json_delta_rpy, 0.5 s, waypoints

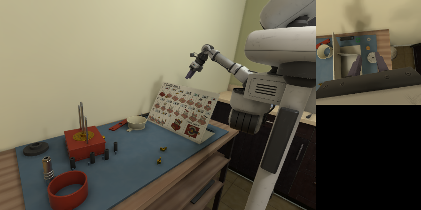R 752 -340 1222, 49 8 -87, 15 -99 0, 39. Base. Camera 86 656 1362, 66 -69 -30, -70 -71 7

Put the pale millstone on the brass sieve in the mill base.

{"arm": {"position": {"x": 0.5, "y": -2.1, "z": -199.3}}, "base": {"forward": 0.0, "left": -0.1, "turn_left": 0.0}}
